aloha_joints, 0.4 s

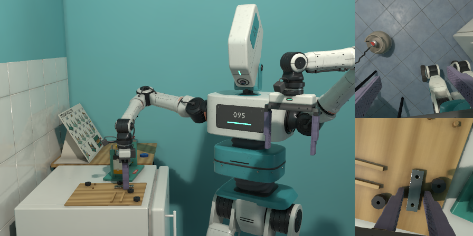R joints 41 101 -56 122 -91 73 73, 301 -454 22, 0 0 -100, -76 -65 0, 38. L joints -12 137 35 111 -42 87 -140, 353 263 299, 0 0 -100, 0 -100 0, 128. Torso joints 355. Base. Camera 1494 613 607, -82 -55 -18, -55 83 -1
[-0.203, 2.389, 0.618, 1.932, -0.725, 1.526, -2.452, 1.00, 0.710, 1.769, -0.983, 2.125, -1.583, 1.268, 1.275, 0.30, 0.355, 0.000, 0.000, 0.000]

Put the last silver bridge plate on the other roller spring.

[-0.202, 2.389, 0.618, 1.932, -0.725, 1.526, -2.452, 1.00, 0.710, 1.772, -0.985, 2.128, -1.584, 1.263, 1.276, 0.00, 0.355, 0.000, 0.000, 0.000]
